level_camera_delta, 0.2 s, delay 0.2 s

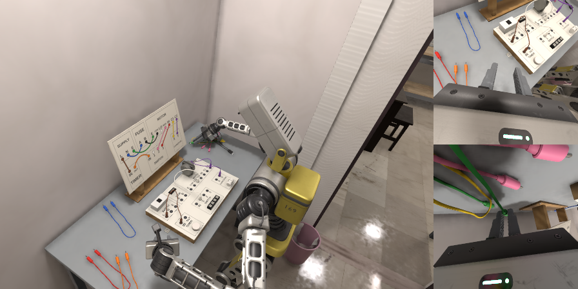R -8 1077 1317, -75 62 -23, 30 0 -95, 10. L -95 941 548, -14 66 74, 98 0 18, 36. Base. Camera 1960, 8 63 77, 99 -12 0

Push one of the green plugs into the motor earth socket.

R523431506510470482490
